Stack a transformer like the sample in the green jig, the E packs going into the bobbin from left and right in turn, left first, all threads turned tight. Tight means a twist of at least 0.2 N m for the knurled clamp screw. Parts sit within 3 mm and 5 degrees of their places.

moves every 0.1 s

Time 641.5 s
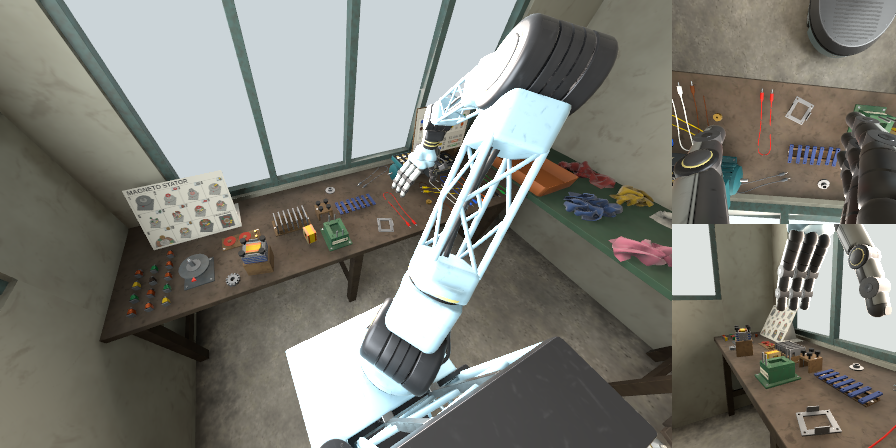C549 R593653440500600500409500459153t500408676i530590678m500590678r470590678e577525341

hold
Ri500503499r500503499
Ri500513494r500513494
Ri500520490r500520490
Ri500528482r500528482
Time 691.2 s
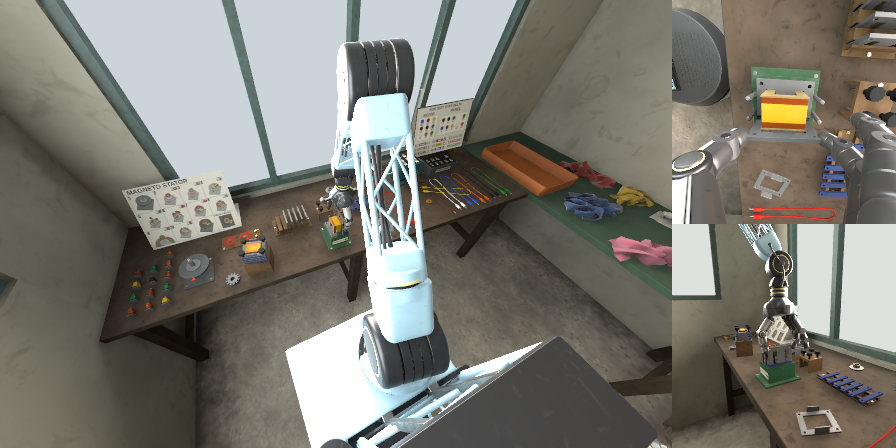C549 R512694429500600500463500593090t500442676i530595676m500555678r470596676e521533359

R505502502
R508501503
R508502503
R508502503
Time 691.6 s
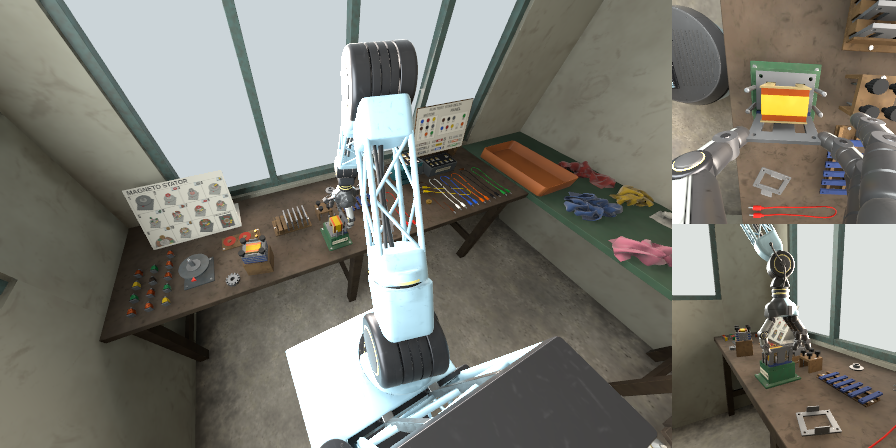C549 R515695430500600500463500593090t500442676i530595676m500555678r470596676e523533360

R509503503
R510505504
R511507505e501506507
R511509505
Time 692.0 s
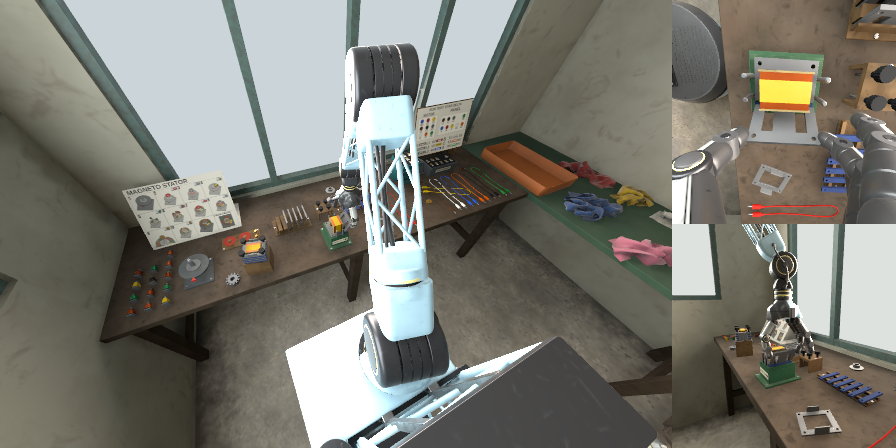C549 R520697432500600500463500593090t500442676i530595676m500555678r470596676e524535362

R511511504
R511512503
R510514503
R508515503
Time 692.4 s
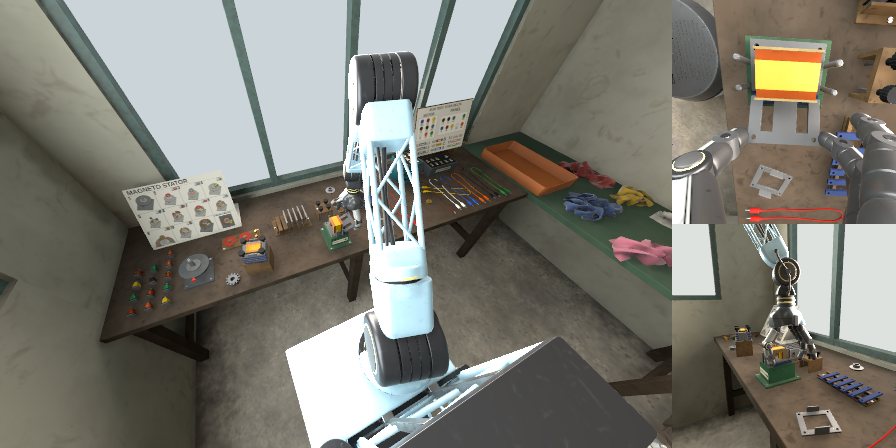C549 R524703433500600500463500593090t500442676i530595676m500555678r470596676e526538366

R505513502
R503509501
R501504500
hold
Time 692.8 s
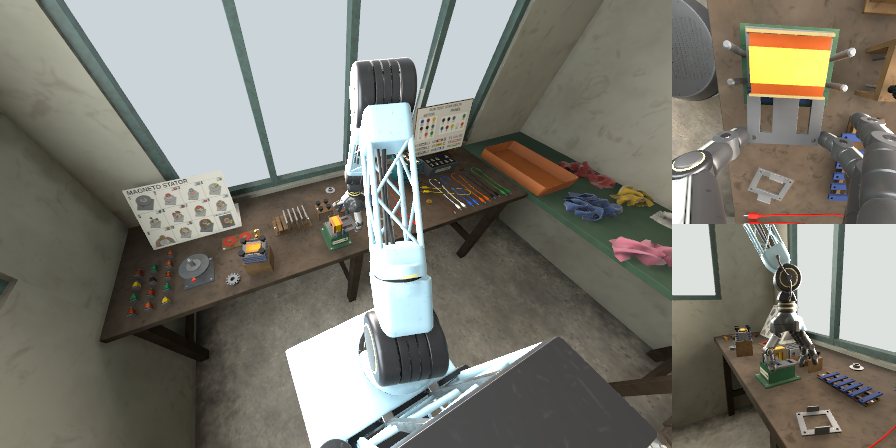C549 R525706434500600500463500593090t500442676i530595676m500555678r470596676e527541368

hold
hold
hold
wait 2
R500501500
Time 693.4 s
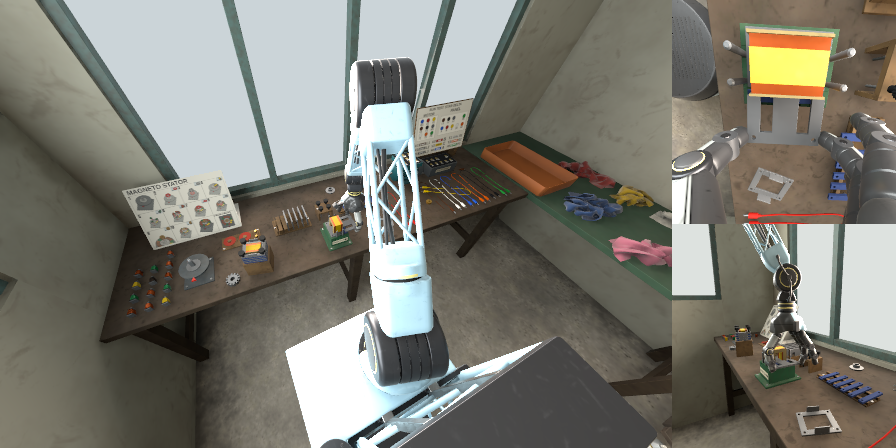C549 R525706434500600500463500593090t500442676i530595676m500555678r470596676e527541368

R499502499
R498502498501499500500
R496501498
R493500497
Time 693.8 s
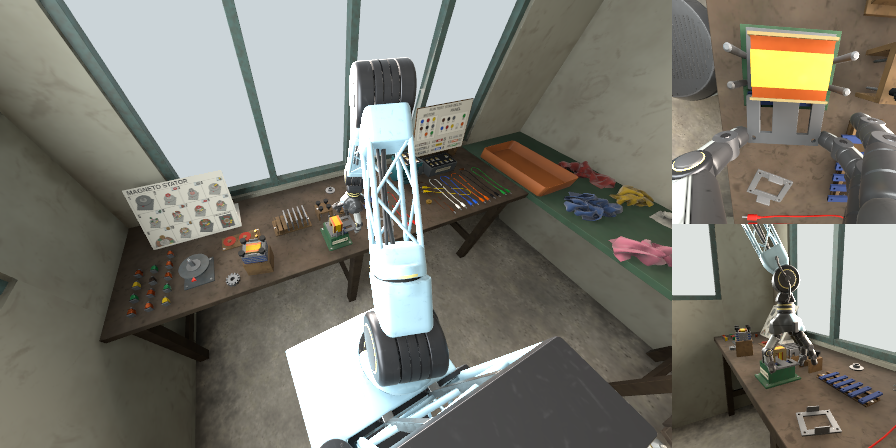C549 R524707433500600501462499593090t500442676i530595676m500555678r470596676e527541369

R490500496
R488499495
R487498494
R486498494
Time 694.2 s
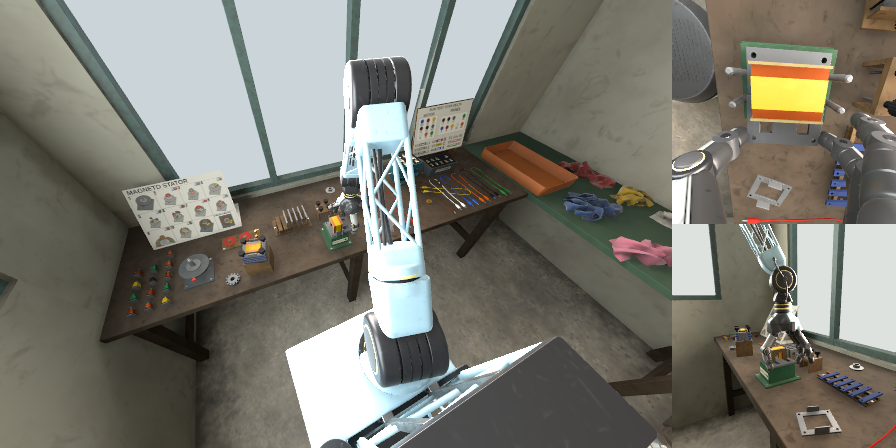C549 R520707432500600501462499593090t500442676i530595676m500555678r470596676e524540367

R485498494
R486499495
R488499495
R491500497
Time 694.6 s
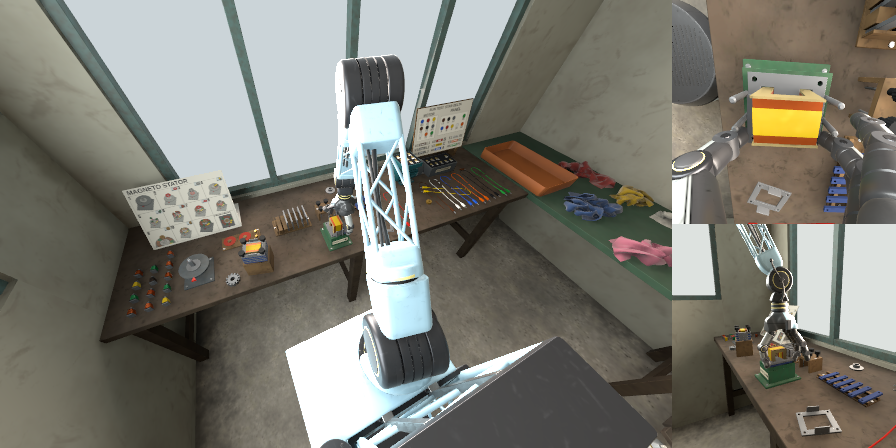C549 R514706429500600501462499593090t500442676i530595676m500555678r470596676e520540366

R494499498
hold
hold
R500500500
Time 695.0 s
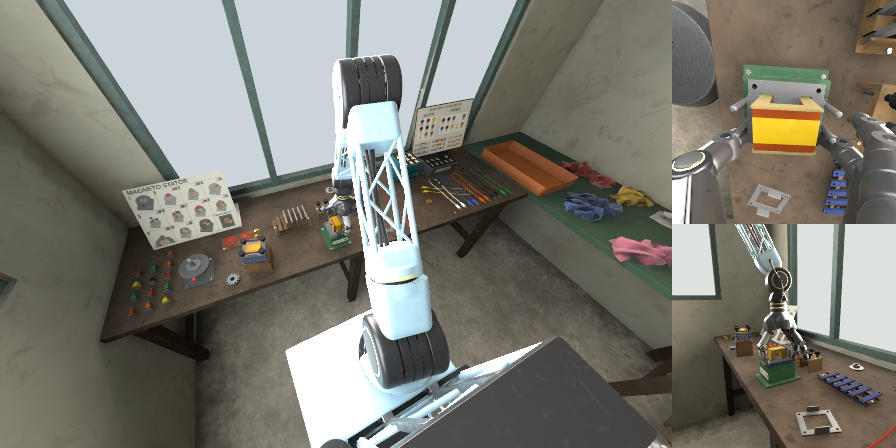C549 R512706429500600501462499593090t500442676i530595676m500555678r470596676e519539366

hold
hold
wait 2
R499500499t500511500m500483499r500499500
Rt500504500m500494500
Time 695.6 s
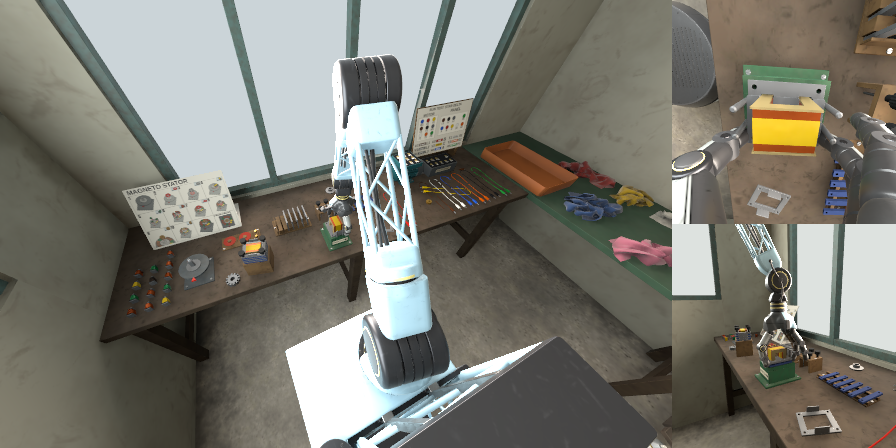C549 R512707428500600501462499593091t500441676i530595676m500555678r470595676e519539366

Rt500499500m500501500r500501500
Rr500501500
Rt500499500
Rt500499500m500501500
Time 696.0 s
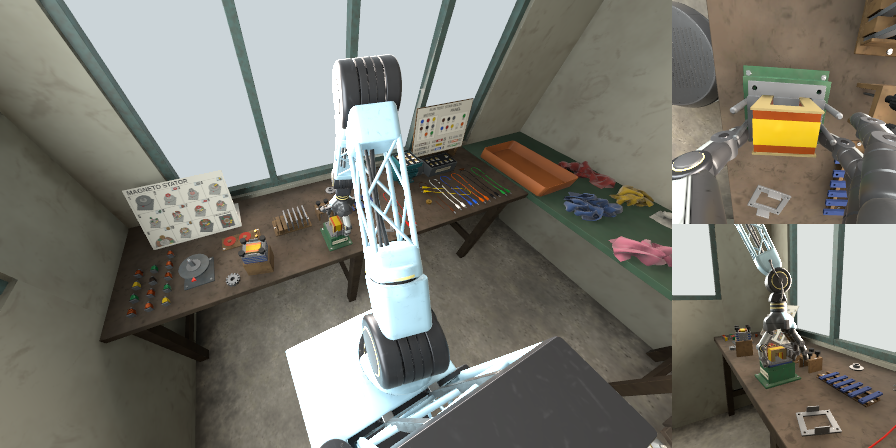C549 R512707428500600501462499593095t500440676i530595676m500557678r470596676e519539366

Rt500497501m500502500
Rt500489501i500510495m500508500r500509495
Rt500486500i500517491m500511500r500517490
Rt500488499i500517491m500510500r500520488
Ri500516489r500519487
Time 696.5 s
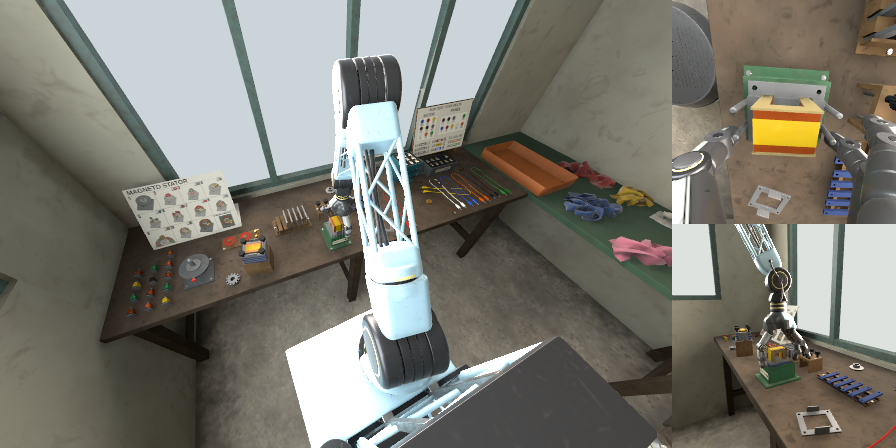C549 R512706428500600501462499593116t500428677i530609669m500567678r470610668e519539366

Ri500514489
Ri500511491r500508493
Rt500501500r500505496
Rt500502500i500504497
